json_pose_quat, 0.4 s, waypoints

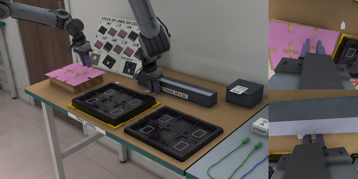R 382 -63 15, 23 2 -97, 13 -99 1, 19. L 268 300 102, 21 0 -98, 0 -100 0, 24. Base. Camera -727 -1087 732, 62 66 -42, 70 -71 -7
{"right": {"position": [0.382, -0.063, 0.015], "rotation": [0.003, -0.991, -0.067, -0.114], "gripper": 0.019}, "left": {"position": [0.268, 0.300, 0.102], "rotation": [0.000, 0.994, -0.001, 0.105], "gripper": 0.024}, "base": [0.000, 0.000, 0.000]}

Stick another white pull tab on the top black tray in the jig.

{"right": {"position": [0.382, -0.069, 0.013], "rotation": [0.000, -0.991, -0.067, -0.114], "gripper": 0.017}}
